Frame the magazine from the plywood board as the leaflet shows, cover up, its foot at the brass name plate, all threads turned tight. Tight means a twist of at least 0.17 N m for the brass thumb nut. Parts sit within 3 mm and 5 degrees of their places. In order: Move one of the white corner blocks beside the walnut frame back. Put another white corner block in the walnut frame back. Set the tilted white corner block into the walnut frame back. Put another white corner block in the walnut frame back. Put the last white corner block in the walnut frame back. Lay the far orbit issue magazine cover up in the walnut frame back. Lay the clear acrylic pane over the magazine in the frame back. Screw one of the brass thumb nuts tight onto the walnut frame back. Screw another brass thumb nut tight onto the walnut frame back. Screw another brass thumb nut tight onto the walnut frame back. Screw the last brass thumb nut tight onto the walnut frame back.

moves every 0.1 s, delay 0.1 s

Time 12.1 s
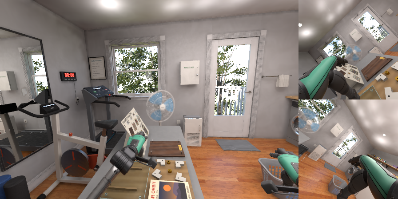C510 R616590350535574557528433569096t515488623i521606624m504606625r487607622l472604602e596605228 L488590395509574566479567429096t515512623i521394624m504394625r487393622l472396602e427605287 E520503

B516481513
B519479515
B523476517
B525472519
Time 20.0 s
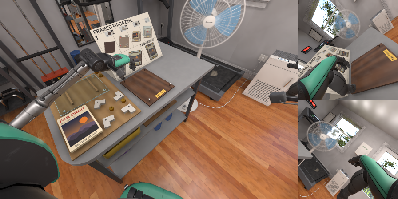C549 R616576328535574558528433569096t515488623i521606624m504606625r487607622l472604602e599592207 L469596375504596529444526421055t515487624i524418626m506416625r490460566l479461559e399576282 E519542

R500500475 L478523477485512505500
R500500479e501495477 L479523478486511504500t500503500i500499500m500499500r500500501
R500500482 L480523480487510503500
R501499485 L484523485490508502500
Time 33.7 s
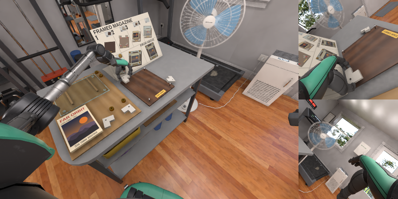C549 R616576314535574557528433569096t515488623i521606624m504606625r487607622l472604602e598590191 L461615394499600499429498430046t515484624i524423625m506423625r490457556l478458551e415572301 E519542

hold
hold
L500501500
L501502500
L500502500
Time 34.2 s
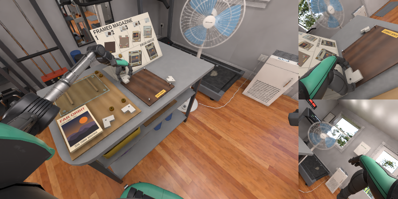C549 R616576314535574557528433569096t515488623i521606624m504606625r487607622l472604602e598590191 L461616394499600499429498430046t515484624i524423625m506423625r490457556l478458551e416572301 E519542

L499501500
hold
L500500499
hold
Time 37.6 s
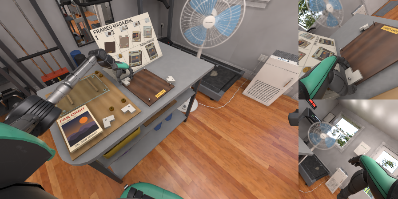C549 R616576314535574557528433569096t515488623i521606624m504606625r487607622l472604602e598590191 L461620394499600499429498430059t515490624i524415625m506416625r490457556l478458551e416573300 E519542

L500492500i500502500
L500484500m500501500r500501502l500501501
L500477500m500502500r500502506l501503503
L500471498r500501505l500501504
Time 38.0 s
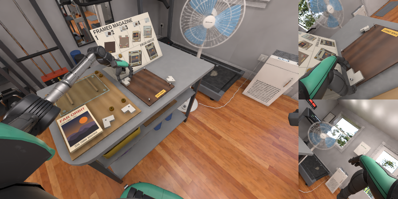C549 R616576314535574557528433569096t515488623i521606624m504606625r487607622l472604602e598590191 L461616394499600499429498430059t515490624i524417625m506416626r490458557l478459551e416573300 E519542

L501466493t500499500l501501503
L502465489r500500502l501501505
L503467486r500500502
L503476488r500500502l500500504
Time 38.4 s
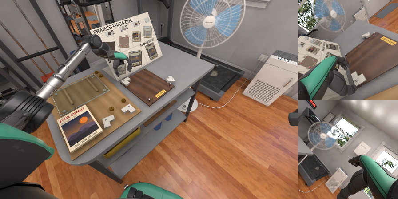C549 R616576314535574557528433569096t515488623i521606624m504606625r487607622l472604602e598590191 L461602391499600499429499430057t515489624i524417625m506417626r490459562l479461557e412569300 E519542

L501488494r500500502l500500502
Lr500500502
Lr500500502
L500500500
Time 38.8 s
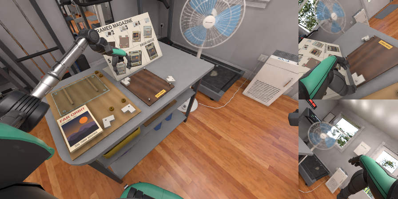C549 R616576314535574557528433569096t515488623i521606624m504606625r487607622l472604602e598590191 L462598389499600499429498430057t515489624i524417625m506417626r490459565l478461560e410568300 E519542

Lr500501501 B500500502
B500498508
B501496518
B502493528
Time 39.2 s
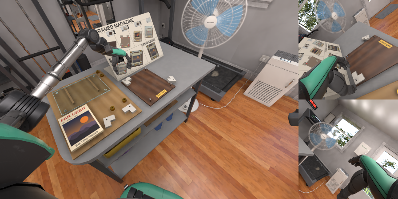C549 R616576314535574557528433569096t515488623i521606624m504606625r487607622l472604602e598590190 L462598389499600499429498430057t515489624i524417625m506417626r490460566l478461560e411568300 E519542

B503491537
B503489545
B504488554
B504486561
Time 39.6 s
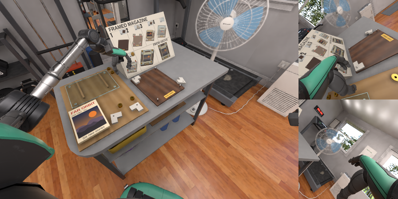C549 R616576314535574557528433569096t515488623i521606624m504606625r487607622l472604602e597590189 L462598389499600499429498430057t515489624i524417625m506417626r490460566l478461560e411568301 E519542

B505484568
B505482574
B506481579
B506481582
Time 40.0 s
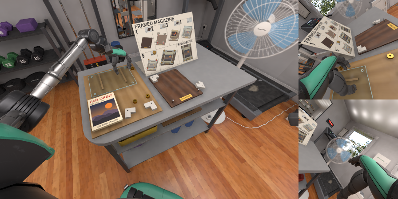C549 R616576314535574557528433569096t515488623i521606624m504606625r487607622l472604602e596590188 L462598389499600499429498430057t515489624i524417625m506417626r490460566l478461560e412568302 E519542

B507480585
B507480587
B507480587
B507480586
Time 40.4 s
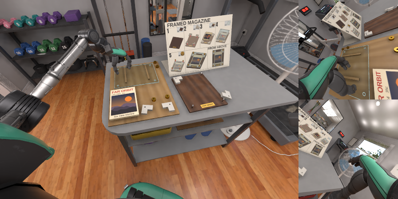C549 R616576314535574557528434569096t515488623i521606624m504606625r487607622l472604602e596590188 L462598389499600499429498430057t515489624i524417625m506417626r490460566l478461560e412568302 E519542

B506480584
B506481580
B506483576
B506484571
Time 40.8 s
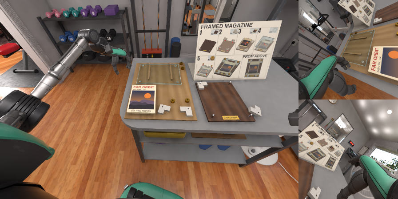C549 R616576314535574557528433569096t515488623i521606624m504606625r487607622l472604602e596590188 L462598389499600499429499430057t515489624i524417625m506417626r490460566l478461560e412568302 E519542

B505485565
B504486558
B503488550
B502490541
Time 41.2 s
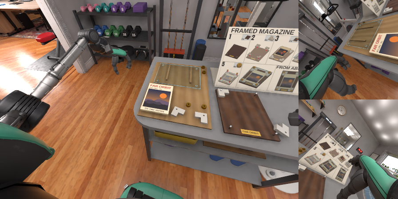C549 R616576314535574557528434569096t515488623i521606624m504606625r487607622l472604602e597590189 L462598389499600499429498430057t515489624i524417625m506417626r490460566l478461560e411568301 E519542

B502492532
B502495523
B501497513
hold
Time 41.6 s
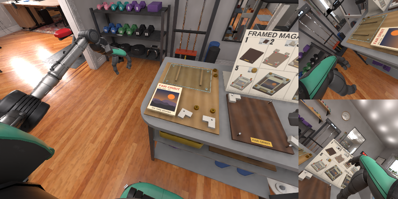C549 R616576314535574557528433569096t515488623i521606624m504606625r487607622l472604602e598590190 L462598389499600499429498430057t515489624i524417625m506417626r490460566l478461560e410568300 E519542

hold
hold
hold
hold
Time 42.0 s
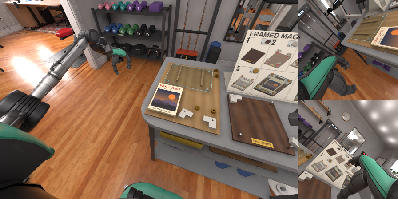C549 R616576314535574557528433569096t515488623i521606624m504606625r487607622l472604602e598590191 L462598389499600499429498430057t515489624i524417625m506417626r490460566l478461560e410568300 E519542

hold
Ri501500500r500493501l500499501
Ri502500500m501500500r500467498l502482507
Rm502500500r502439474l505451500
Ri502500500m502500500r502447453l507439474
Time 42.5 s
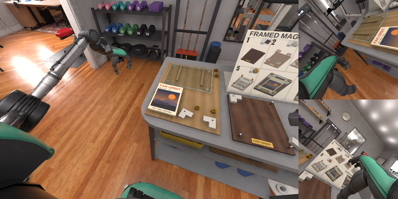C549 R616576314535574557528433569096t515488623i522605624m504606625r487593623l472599605e598590191 L462598389499600499429498430057t515489624i524417625m506417626r490460566l478461560e410568300 E519542

Rr504473453l505459452
Rl503486463
Rr500499492l500500482
Rr500500498
